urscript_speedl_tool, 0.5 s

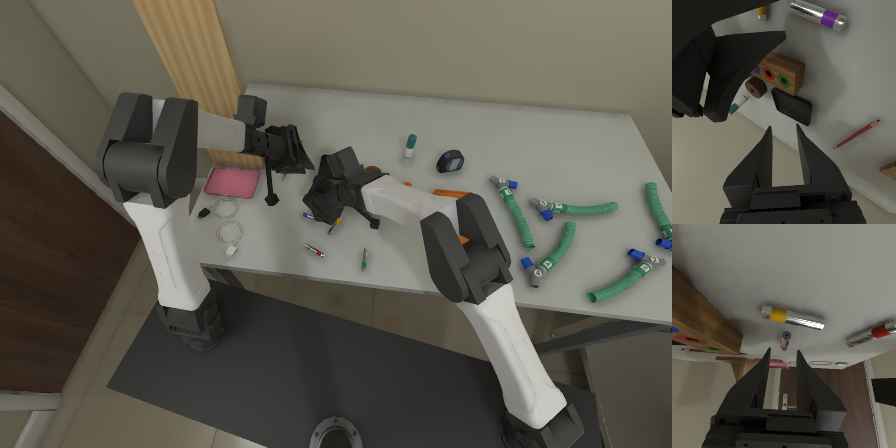R -42 695 439, -66 71 26, -37 1 -93, 34. L -78 622 535, 63 65 42, -76 63 16, 32. Camera 730, 0 86 51, 100 0 0

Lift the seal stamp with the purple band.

speedl(in_tool([0.018, -0.006, 0.038, 0.00, 0.01, 0.00]), a=5) # right
rq_move(141) # right
speedl(in_tool([0.008, 0.007, -0.055, 0.12, 0.13, -0.48]), a=5) # left
rq_move(147) # left
